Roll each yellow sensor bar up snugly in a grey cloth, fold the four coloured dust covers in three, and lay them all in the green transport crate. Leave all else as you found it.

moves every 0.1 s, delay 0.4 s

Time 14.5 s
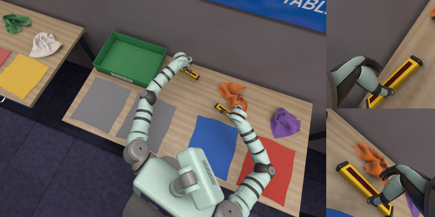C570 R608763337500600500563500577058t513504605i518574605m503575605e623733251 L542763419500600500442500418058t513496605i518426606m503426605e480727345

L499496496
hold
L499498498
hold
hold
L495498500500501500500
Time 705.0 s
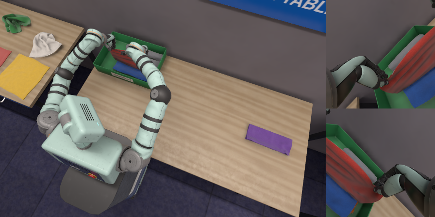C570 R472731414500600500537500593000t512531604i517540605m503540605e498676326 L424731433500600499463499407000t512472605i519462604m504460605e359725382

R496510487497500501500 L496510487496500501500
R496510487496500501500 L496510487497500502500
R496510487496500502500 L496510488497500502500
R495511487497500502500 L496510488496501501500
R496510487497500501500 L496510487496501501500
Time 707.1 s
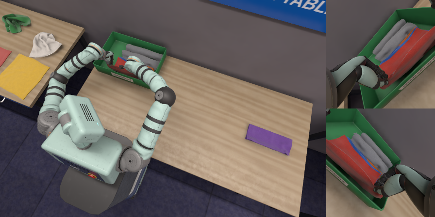C570 R465747398494599484537517591000t512531604i517540605m503540605e503678324 L418747417494599484463483409000t512472605i519462604m504460605e349732379

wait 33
R502497502499500500500 L502496502499500500500
R504495506 L503494506499500501500
R506496510498500500500 L505495510499500501500
R507498513498500501500 L506498512498500501500
R507501515498500501500 L507500514498500501500
R507503515498500501500 L506503515499500501500
R506504514 L506504514499500501500
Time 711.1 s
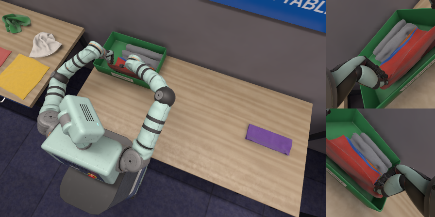C570 R466746399494598483537518591000t512531604i517540605m503540605e502679325 L419746418493598483464482409000t512472605i519462604m504460605e351731380

R506506513499500501500 L505505513499500500500
R506508512 L506507512499500500500
R506509512499500500500 L505509512499500501500
R505510511499500500500 L505510512499500501500
R504511510499500501500 L505511511499500501500
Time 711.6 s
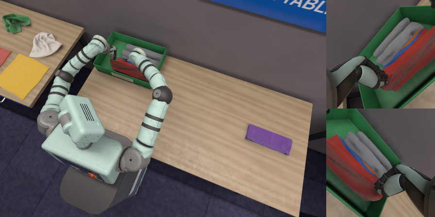C570 R470748408492597478536523590000t512531604i517540605m503540605e498687330 L423748427491597478464477410000t512472605i519462604m504460605e359730381

R504512509499500501500 L504511509
R505512509499500500500 L504511508500500500500
R504513508 L503512508
R503514506 L503513507500500500500
R502514504 L503514505
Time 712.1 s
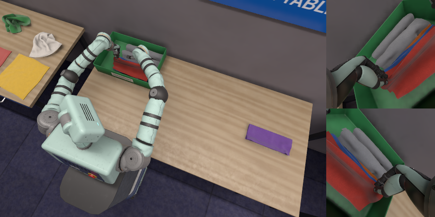C570 R473755415490596475536527589000t512531604i517540605m503540605e493696335 L426755434490596475464473411000t511471605i519462604m504460605e366730381

R502514503 L502514503
R502512501 L501512501
R501508499 L500508500
R500503498
hold
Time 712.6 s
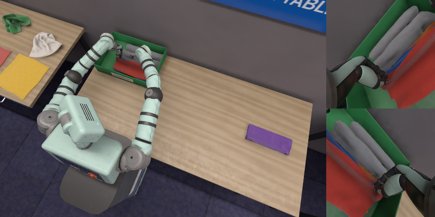C570 R475763420490596474536528589000t512532604i517540605m503540605e487705338 L427763439489596474464472411000t511471605i519462604m504460605e370732380

hold
hold
L500499498
hold
R500498496 L500499497
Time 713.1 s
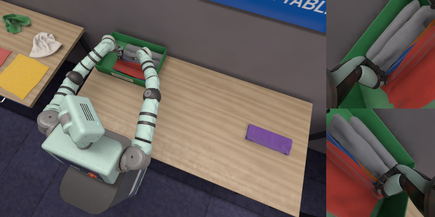C570 R475767421490596474536528589000t512531604i517540605m503540605e486707338 L428766440490596475464473411000t511471605i519462604m504460605e370733380

hold
hold
hold
hold
hold
hold
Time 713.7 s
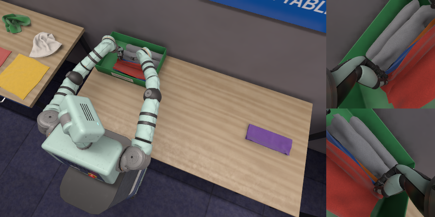C570 R475767421490596474536528589000t512532604i517540605m503540605e487707338 L428767439490596475464473411000t511471605i519462604m504460605e370734380

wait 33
R501498498 L500498500
R501498499501500500500 L501498501501500500500
R501499500502500500500 L501498503502500499500
R502499500503500499500 L502499504503500499500
R502499501503500499500 L502499504503500499500
R502498501503500499500 L502498504503500499500
R501498500503500499500 L501498503503500499500
R501498499 L501498502
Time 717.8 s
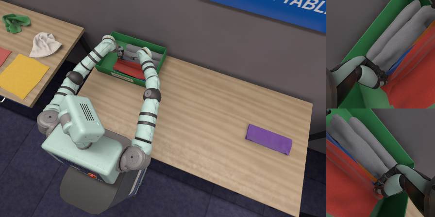C570 R475767422490597476536526590000t512532604i517540605m503540605e487707338 L428767441490597476464474410000t511471605i519462604m504460605e371733380

R501499498501500500500
hold
hold
hold
hold
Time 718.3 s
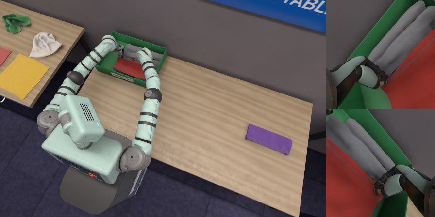C570 R476767423492598480536521591000t512532604i517540605m503540605e488707338 L429767444492598480464479409000t511471605i519462604m504460605e372733380

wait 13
R500497499501500499500t503516494i499491496 L500497498501500499500t503482494
R500497500502500499500t502508497i500499499m500502499 L500497499502500499500t502490497i498501499m499498500
Rt501496500i501513502m500512501 L500498499502500499500t502501499i499489501m499488500
Rt501490500i501516500m500513500 Lt502508500i500482501m500487500
Rt501487501i500515500m501514500 Lt502510500i500482501m500487500
Rt500491501i500509499m500509500 Lt500508501i499487500m500491501
Ri500504500 Lt500503500
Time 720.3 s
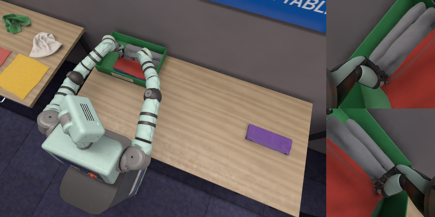C570 R476767424493598482536520591000t512532604i517541605m503541605e487707338 L429767444493598482464480409000t511471605i519462604m504459605e371733380

Ri500501500 Li499499500
Lm500499500
hold
hold
R501495500503500499500 L500495500502500499500
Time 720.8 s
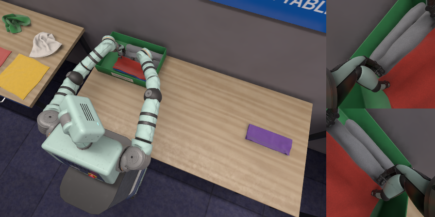C570 R476767424493598482536519591025t513520605i518558605m503558605e487707338 L429767444493598482463481409024t513479605i518442605m503442606e371734380

R503491504505501498500e495496500 L501491502505500499500
R503486504507500497500e499491499 L502486502507500498500
R502482502509500497500 L501482502508500497500
R501479499509500497500 L500479500508500497500
R500478497507500497500 L500478497507500497500
R500478496504500498500 L500478496505500498500
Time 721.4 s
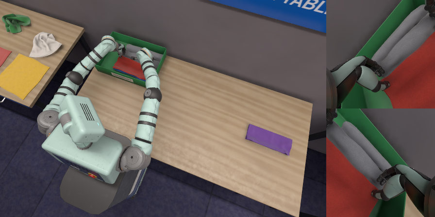C570 R477764426496599488537512592025t513520605i518558605m503558605e488703337 L430764446495599489463488408024t513479604i517442606m503442605e369734380

R499480493502500499500 L499480493502500499500
R498481488 L498481489
R498482485501500500500 L497482486501500500500
R498486486 L498486486
R499490488 L498490489
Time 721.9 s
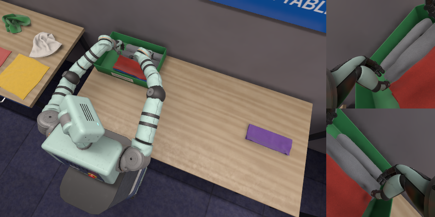C570 R477753426500600500537500593025t513520605i518558605m503558605e493693334 L430753445500600499463499407024t513479604i517442606m503442605e365732380

R499494493 L499494493
hold
hold
hold
hold
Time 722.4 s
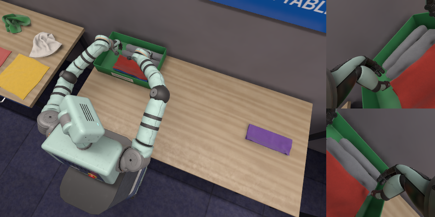C570 R476747420500600501537499593025t513520605i518558605m503558605e497686331 L429747440500600500463500407024t513479604i517442606m503442605e362732381

hold
hold
R500498500
hold
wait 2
R505497489m500501500e505494496 L505497490t500501500i500499500m500499500
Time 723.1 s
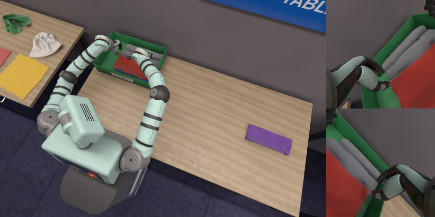C570 R476747421500600500537500593025t513520605i518558605m503558605e497686331 L429747440500600500463500407024t513479604i517442606m503442605e362732381

R510496479501500500500 L510496480501500499500
R516496469 L516495469
R519496462501500499500 L520495461501500500500
R521496458501500499500 L522496459502500500500
R522497458 L522497459501500499500
R522498459500500500500 L523498459501500499500
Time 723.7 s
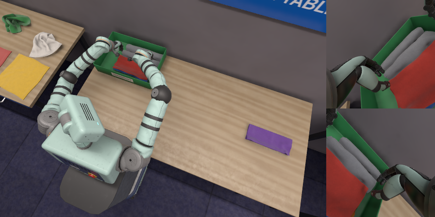C570 R479747415500600502537498593026t513520605i518558605m503559605e503680325 L432747434501600501463501407025t513479604i518442606m503441605e362733380

R522500459501500500500 L523499459
R522501459e524494469 L522500459
R522501459500500499500 L522501459501500500500
R522502459 L522502459
R522503460500500499500 L521503461500500499500
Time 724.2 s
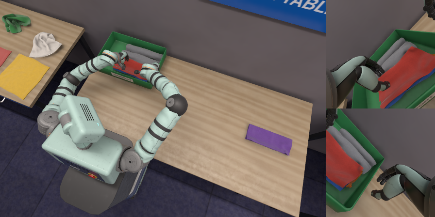C570 R491746394501600505537495593026t513520605i518558605m503559605e519673308 L444746412502600504463505407026t513480604i518442606m503441605e368735380

R518503467 L517502468500500499500
R512502477500500500500 L512501477
R506501488 L505500488500501500500e509504496
Le503505497
hold
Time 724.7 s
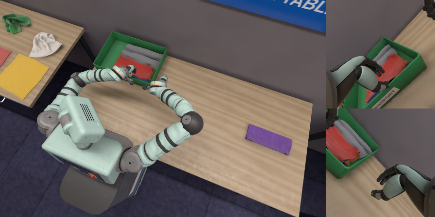C570 R503747372502600507537493593026t513520605i518558605m503559605e531673289 L456748391503600506464507407026t513480604i518442606m503441605e379735378

hold
hold
hold
hold
R499499500 L498499500
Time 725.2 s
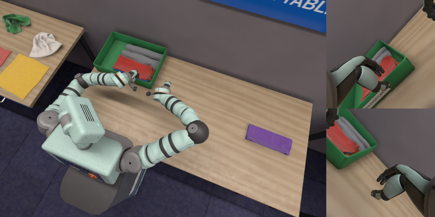C570 R505748368502600507537493593026t513520605i518558605m503559605e533674286 L458748387503600506463507407026t513480604i518442606m503441605e381735377

hold
hold
hold
B500499500
B500495500
R499498499 B499489500
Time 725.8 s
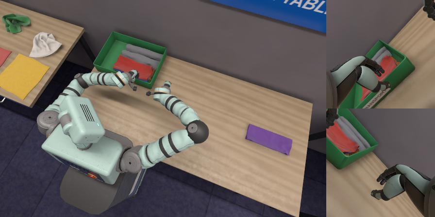C570 R505748368502600506537493593026t513520605i518558605m503559605e533674286 L458748387503600506463507407026t513480604i518442606m503441605e381736377

L501498498 B498483500
B498477500
B498471500
B497466501
R501499499 B497461501
B497456500
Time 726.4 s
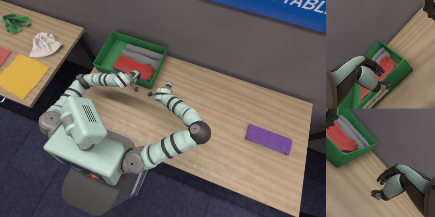C570 R510748365502600506537493593026t513520605i518558605m503559605e539674283 L463748384503600506463507407026t513480604i518442606m503441605e388736374

B496452500
B496447500
B496443501
B495440501
B495437500
